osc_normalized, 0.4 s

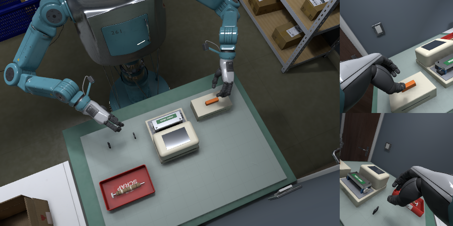R 479 -165 175, 23 46 -86, 90 24 37, 28, tips 15 25 125, 21 68 126, 4 68 125. L 489 260 157, 15 -38 -91, -99 -1 -16, 31, tips 15 -24 124, 21 -70 125, 4 -70 125. Base. Camera 903 -104 1187, -35 13 -93, 37 93 -1

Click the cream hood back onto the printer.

[0.000, 0.000, 0.000, 0.000, 0.000, 0.000, 0.41, 0.000, 0.000, 0.000, 0.000, 0.000, 0.000, 0.000, 0.000, 0.000, 0.018, -0.022, -0.086, 0.007, 0.002, -0.007, 0.35, 0.000, 0.000, 0.000, 0.000, 0.000, 0.000, 0.000, 0.000, 0.000, 0.000, 0.000, 0.000]
